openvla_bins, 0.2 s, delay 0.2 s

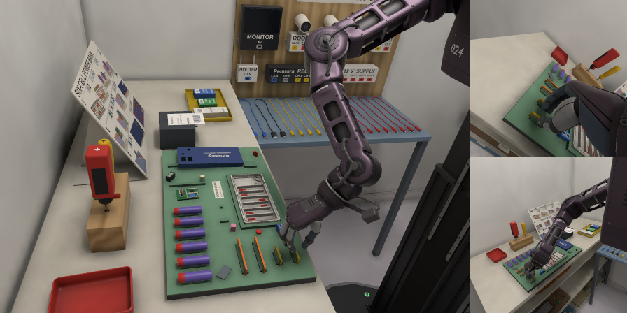R 131 182 724, -6 83 55, -98 5 -19, 14, tips 13 26 105, 20 52 105, 5 52 105, -8 34 56, -18 33 50. Base. Camera 603, 7 -83 -55

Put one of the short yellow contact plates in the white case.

128 128 128 128 128 128 45 128 128 128 128 128 128 128 128 128 128 128 128 128 128 128 128 128 128
